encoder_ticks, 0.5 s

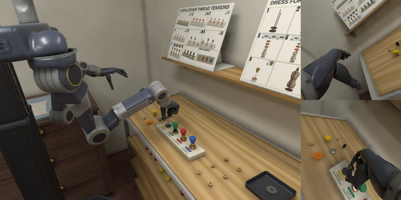R joints -49 28 48 89 2 -76 -30, 523 -33 79, -2 8 -100, 86 50 3, 10, tips 17 29 107, 18 63 108, 7 45 62, -10 43 56, -22 42 51. L joints 22 -7 30 127 52 -72 -43, 399 351 201, 50 0 -87, -87 0 -50, 96, tips 15 12 123, 21 -106 124, 4 -106 125, -13 -107 122, -28 -104 102. Torso joints 588. Base. Camera 93 -819 589, 36 84 -41, 90 -43 -8
1492,2364,2592,3057,2075,1185,1705,10,17,29,107,18,63,108,7,45,62,-10,43,56,-22,42,51,2298,1969,2386,3496,2635,1228,1557,96,15,12,123,21,-106,124,4,-106,125,-13,-107,122,-28,-104,102,588,0,0,2048

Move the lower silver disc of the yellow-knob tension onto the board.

1431,2423,2563,2931,2001,1283,1779,0,18,38,103,20,52,103,7,45,62,-10,44,56,-21,41,51,2298,1969,2386,3496,2634,1228,1557,96,15,12,123,21,-106,124,4,-106,125,-13,-107,122,-28,-104,102,588,0,0,2048
